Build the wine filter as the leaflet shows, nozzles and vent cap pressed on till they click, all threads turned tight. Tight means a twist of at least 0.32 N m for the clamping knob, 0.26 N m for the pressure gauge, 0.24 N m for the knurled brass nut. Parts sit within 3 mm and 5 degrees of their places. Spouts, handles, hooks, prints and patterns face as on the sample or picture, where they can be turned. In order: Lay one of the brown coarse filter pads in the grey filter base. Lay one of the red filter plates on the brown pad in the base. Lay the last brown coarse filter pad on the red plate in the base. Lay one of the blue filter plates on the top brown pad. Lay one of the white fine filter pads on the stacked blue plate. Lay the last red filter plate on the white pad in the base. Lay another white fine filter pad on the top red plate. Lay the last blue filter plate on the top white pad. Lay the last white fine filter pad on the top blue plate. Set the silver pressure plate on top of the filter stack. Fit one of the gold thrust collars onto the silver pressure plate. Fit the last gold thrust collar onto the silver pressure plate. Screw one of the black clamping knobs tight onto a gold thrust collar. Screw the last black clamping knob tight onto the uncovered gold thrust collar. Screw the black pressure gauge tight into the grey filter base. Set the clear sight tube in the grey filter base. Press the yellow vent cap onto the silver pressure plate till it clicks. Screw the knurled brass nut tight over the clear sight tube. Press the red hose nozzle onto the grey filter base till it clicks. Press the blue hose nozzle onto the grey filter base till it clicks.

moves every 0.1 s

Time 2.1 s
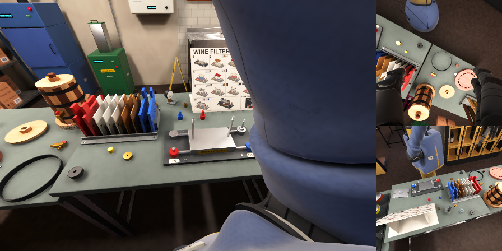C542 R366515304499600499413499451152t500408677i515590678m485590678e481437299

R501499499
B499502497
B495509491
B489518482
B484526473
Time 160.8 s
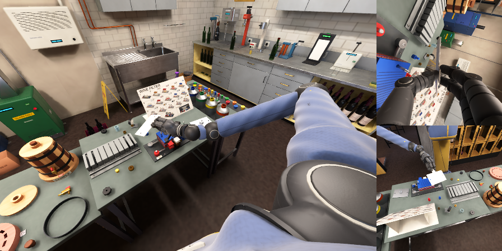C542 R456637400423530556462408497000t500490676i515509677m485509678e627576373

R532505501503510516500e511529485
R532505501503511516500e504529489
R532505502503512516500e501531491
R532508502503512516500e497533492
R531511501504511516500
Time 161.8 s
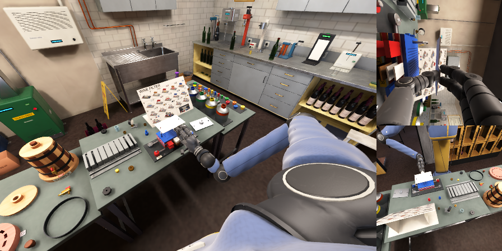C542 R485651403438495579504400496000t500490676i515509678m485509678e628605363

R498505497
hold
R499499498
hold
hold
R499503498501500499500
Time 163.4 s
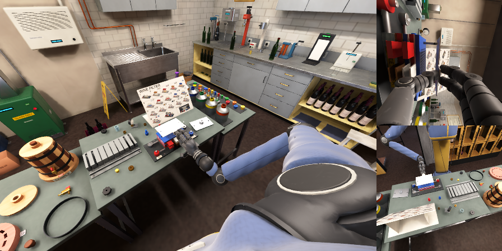C542 R484658403439494579502400495000t500490676i515509677m485509677e629614357

R499502498
hold
hold
hold
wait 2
R500502499498500498500
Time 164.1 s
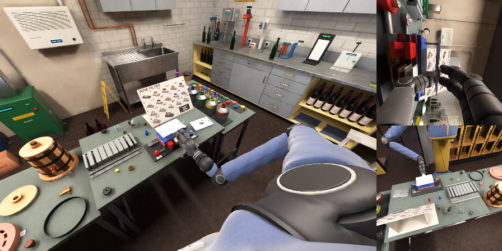C542 R484659403438494579502400495000t500490676i515509677m485509677e629614357

R499506499496500496500
R499507499494500495500
R500506499492500495500
R500505499492500495500
R499503499494500496500t500521489i500481491m500482491
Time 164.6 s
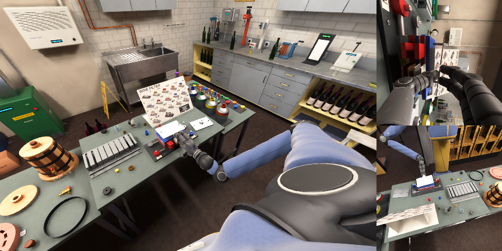C542 R484664403439509579495400507000t500489676i515510677m485508677e631610357

R499501499497500497500t500508497i500493498m500494498
Rt500499500i500500501m500501500
Rt500499499i500502500m500503500
Rt500499499i500503500m500504500
hold
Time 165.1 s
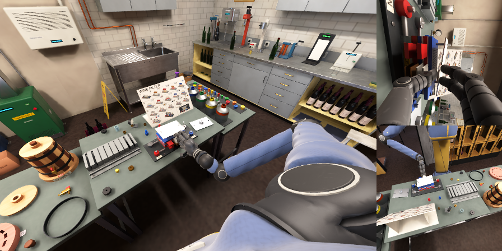C542 R484664403439512578492401509003t500486676i515512678m485510677e632608357

hold
hold
R500499498
R500499497
hold
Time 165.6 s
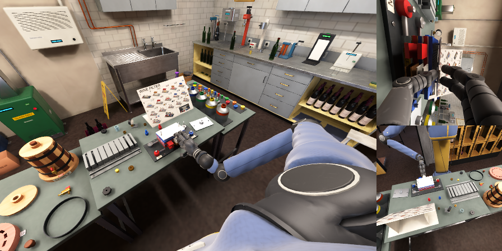C542 R484664403439512578492401509005t500486676i515514678m485512677e632608357

hold
hold
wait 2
R503498495
R506498491
R507498489
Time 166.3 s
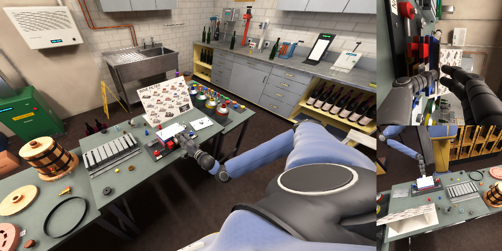C542 R486664401439512578492401510005t500486676i515514678m485512677e633608356

R506498489
R509497486500499500500
R512493484500498498500e514485495
R509481487498495493500t500499500m500501500e522465496
R504470493497492489500i500501500m500502501e530447495
